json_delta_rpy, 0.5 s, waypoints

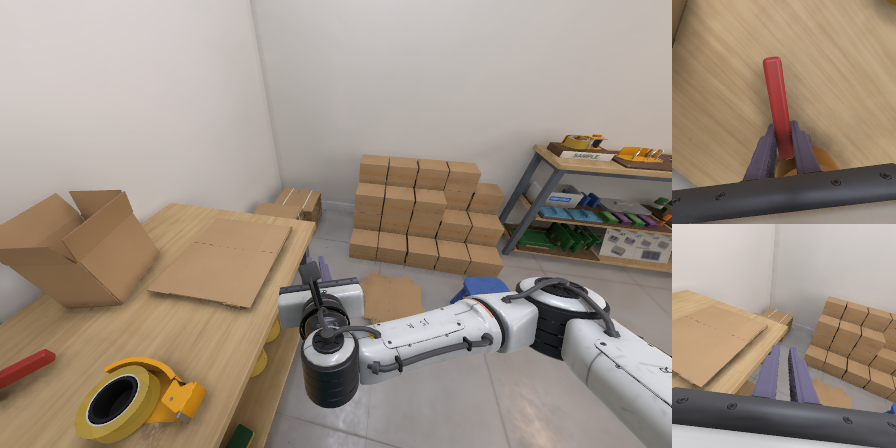R 486 73 206, 90 21 -39, 23 -97 0, 14. L 252 724 33, 1 -1 -100, -70 -71 0, 22. Base. Camera 155 6 589, 78 5 -63, 7 -100 0

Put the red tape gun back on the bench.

{"right": {"position": {"x": 0.1, "y": -0.3, "z": 0.0}}, "left": {"position": {"x": 44.4, "y": 17.4, "z": 2.1}, "rotation": {"roll": 0.6, "pitch": 0.6, "yaw": 27.6}, "grip": 0.00}, "base": {"forward": -0.1, "left": 0.0, "turn_left": 0.0}}
